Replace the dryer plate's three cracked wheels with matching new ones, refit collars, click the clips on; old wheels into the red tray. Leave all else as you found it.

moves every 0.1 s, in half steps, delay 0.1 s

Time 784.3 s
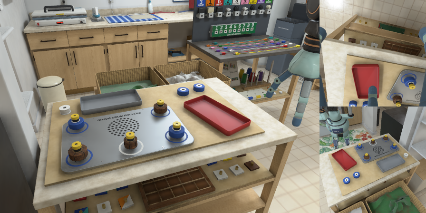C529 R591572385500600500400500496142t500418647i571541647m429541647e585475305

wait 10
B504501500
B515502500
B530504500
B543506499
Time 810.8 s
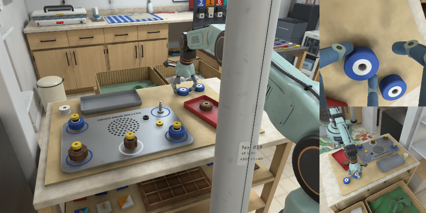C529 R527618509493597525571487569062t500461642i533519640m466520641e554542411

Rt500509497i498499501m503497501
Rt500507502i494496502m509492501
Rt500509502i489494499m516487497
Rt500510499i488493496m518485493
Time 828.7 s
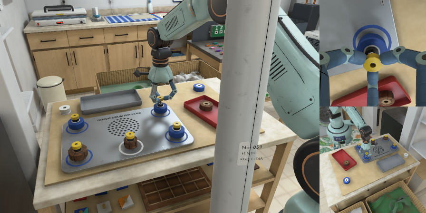C529 R501607458500600500551500586022t500481632i517510632m485509632e543509390

R501510498
R501510498
R500512500
R500512500
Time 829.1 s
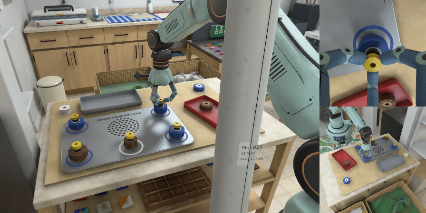C529 R501609457500600500551500586022t500481632i517510632m485509632e543510391

R500514500i471482468
R500516500
R500520500
R500526500
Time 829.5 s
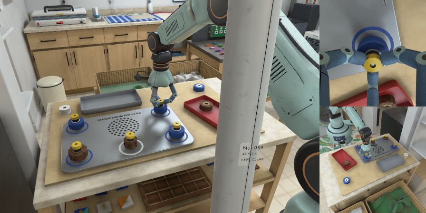C529 R501611457499600500551500586022t500481631i517510631m484509631e542510391

R500534500
R501538498i470482470
R500536500
hold
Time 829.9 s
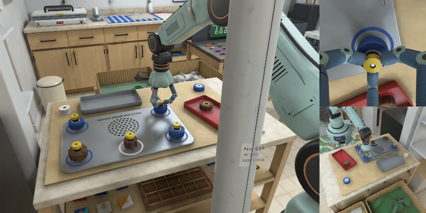C529 R501611457499600501551500586022t500480630i517510631m484509631e542511391

R500526500
R500516500
R500506500
R500498500
R500498500
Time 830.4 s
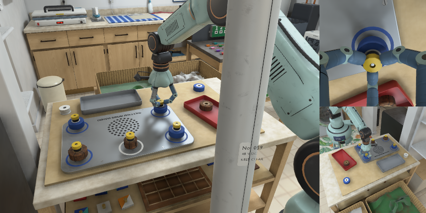C529 R501611457499600500551500586022t500480631i517510631m484509631e543510391

hold
hold
R500498500
R500496500
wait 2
R500498500t500513491i482490486m518490486
R500500500t500500499i499500500m501500500
Rt500498500i501501500m499501500
Rt500496500i503502500m497502500
Rt500492500i508504500m492505500
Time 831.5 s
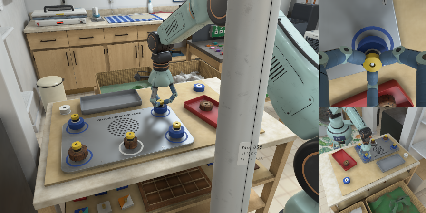C529 R501611457500600500551500586024t500479632i517510632m484509632e543510391

R499498497i508504500m491506500
R499484497i504502500m494504500
R497468497t500499500m498501500
R480458481500492500500
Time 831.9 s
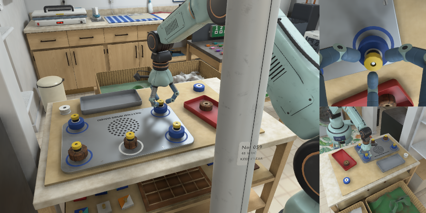C529 R501609457500600500551500586041t500471632i525514632m476514632e543510391

R459456459500484500500
R444464442500482500500
R436474431500482500500
R432482430500482500500t500501501
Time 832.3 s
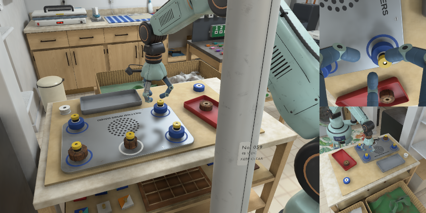C529 R493600449500600500542500591041t500471632i524514632m475514632e541504385

R430486429500482500500
R432490430498484499500
R430492429498484499500
R429494426500484500500
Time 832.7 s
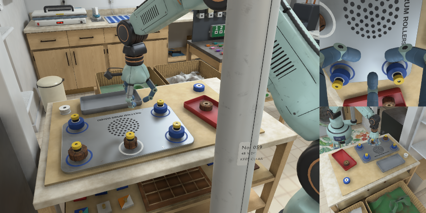C529 R477597433500600501530499596040t500472633i524514632m475514632e535501377

R431496427500484500500
R431498427499484502500
R428500428499484502500
R428502428497484501500
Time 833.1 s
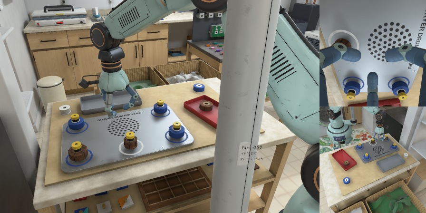C529 R462596417500600501518499598040t500472633i524514632m475514632e528501371

R431506427498484499500
R431510427500484500500
R432516430499482502500
R444526443499482502500
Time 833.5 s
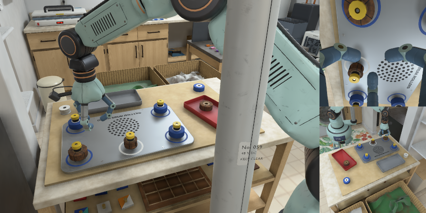C529 R446597400501600500505500600040t500472633i524514632m475514632e519504365

R456536455500482500500
R476536475500488500500
R492526492
R500514500
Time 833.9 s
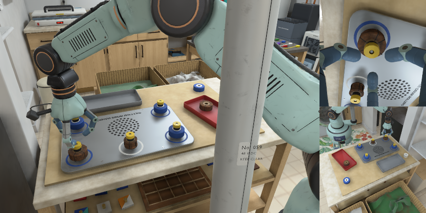C529 R436604391501600501493500600040t500472633i524514632m475514632e512509362

hold
hold
hold
R500512500t500505500i496498501m504498501
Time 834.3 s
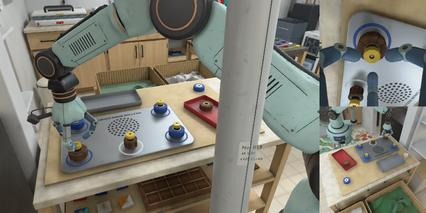C529 R436606391500600500493500600040t500472633i524514632m475514632e511510362

R500524500
R500526500t500504500i496498500m504498500
R500520500t500503500i495497500m505497500
R500510500t500498500i495497500m505497500
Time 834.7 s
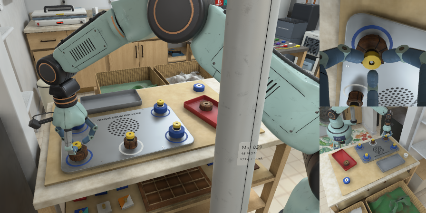C529 R436610390500600500493500600031t500477633i520512633m479512633e510512362

Ri495497500m505497500
Ri495497500m505497500
Ri500500499m505497500
Rt500507497i492496494m508496494
R501502498t500513494i484491488m515492488
